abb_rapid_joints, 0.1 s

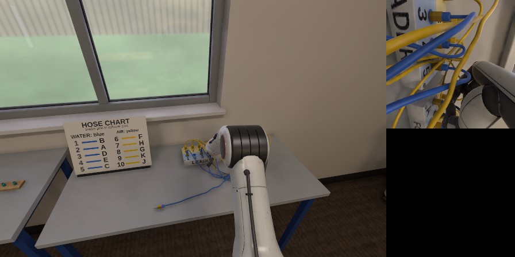R joints 8 44 92 -136 34 68, 824 -245 79, 21 -80 -56, 97 23 5, 0, tips 24 57 154, 27 75 156, 10 62 90, -14 59 81, -31 59 73. Torso joints 469. Base. Camera 28 141 775, 82 -15 -56, -18 -98 0
MoveAbsJ [8.0,44.0,91.9,-135.5,34.1,67.8], vmax, fine, tool0;
g_MoveTo 0.0;
Set_thumb [23.8,56.7,154.3];
Set_index [26.5,74.7,156.3];
Set_middle [9.5,62.4,90.3];
Set_ring [-14.2,59.2,80.6];
Set_little [-30.8,58.7,72.6];
Set_torso [468.7];
Set_base [0.0,0.0,0.0];

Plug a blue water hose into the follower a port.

MoveAbsJ [8.0,44.6,91.8,-135.0,34.0,67.1], vmax, fine, tool0;
Set_thumb [27.7,77.4,142.3];
Set_index [31.4,54.1,143.1];
Set_middle [9.5,64.0,88.6];
Set_ring [-14.8,60.2,79.5];
Set_little [-30.1,58.3,72.9];
